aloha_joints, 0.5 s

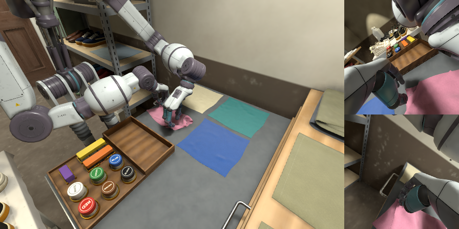R joints 22 12 -61 105 28 -66 -15, 344 228 34, -1 0 -100, 20 98 0, 0, tips 23 66 148, 30 81 153, 6 65 152. L joints 28 35 -37 101 72 -77 -66, 501 109 70, 2 -1 -100, 17 99 0, 30, tips 21 -33 153, 30 -83 154, 6 -83 154. Torso joints 562. Base. Camera 804 -412 606, -39 66 -64, 87 50 -2
[0.480, 0.607, -0.653, 1.755, 1.260, -1.347, -1.153, 0.25, 0.021, -0.033, 0.153, 0.030, -0.083, 0.154, 0.006, -0.083, 0.154, 0.392, 0.210, -1.072, 1.841, 0.488, -1.144, -0.262, 0.00, 0.023, 0.066, 0.148, 0.030, 0.081, 0.153, 0.006, 0.065, 0.152, 0.562, 0.000, 0.000, 0.000]

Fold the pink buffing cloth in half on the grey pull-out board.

[0.475, 0.602, -0.657, 1.750, 1.254, -1.338, -1.156, 0.25, 0.021, -0.033, 0.153, 0.030, -0.084, 0.154, 0.005, -0.083, 0.154, 0.392, 0.211, -1.072, 1.841, 0.488, -1.143, -0.262, 0.00, 0.023, 0.071, 0.145, 0.030, 0.075, 0.151, 0.006, 0.063, 0.151, 0.562, 0.000, 0.000, 0.000]
